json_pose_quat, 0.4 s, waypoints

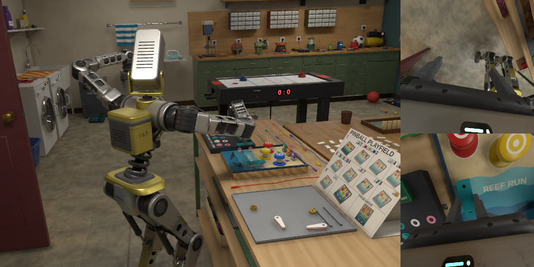R 565 -158 100, 14 -12 -98, -65 -76 0, 29. L 294 448 359, 0 0 -100, 0 -100 0, 110. Base. Camera -912 -1145 748, 71 63 -32, 65 -76 -3
{"right": {"position": [0.565, -0.158, 0.100], "rotation": [0.034, 0.933, -0.347, 0.086], "gripper": 0.029}, "left": {"position": [0.294, 0.448, 0.359], "rotation": [0.000, -1.000, 0.000, 0.000], "gripper": 0.110}, "base": [0.000, 0.000, 0.000]}

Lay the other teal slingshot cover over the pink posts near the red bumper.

{"right": {"position": [0.565, -0.158, 0.083], "rotation": [0.033, 0.933, -0.347, 0.087], "gripper": 0.021}}
